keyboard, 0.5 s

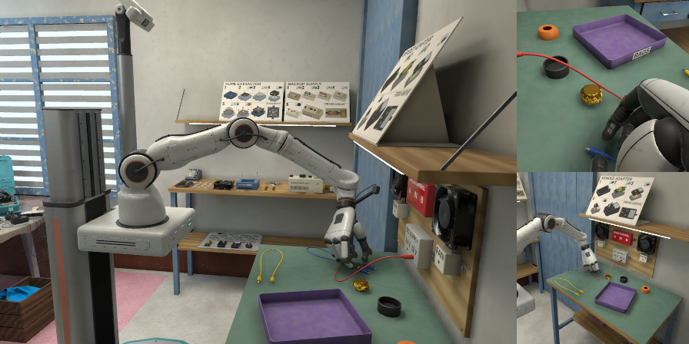R 342 495 1061, 42 88 -22, -70 16 -70, 11, tips 24 43 155, 25 90 156, 9 61 105, -14 57 94, -31 55 84. Base. Camera 1297, 0 18 98, 100 -1 0

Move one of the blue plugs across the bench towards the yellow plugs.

> f20 s3 x1
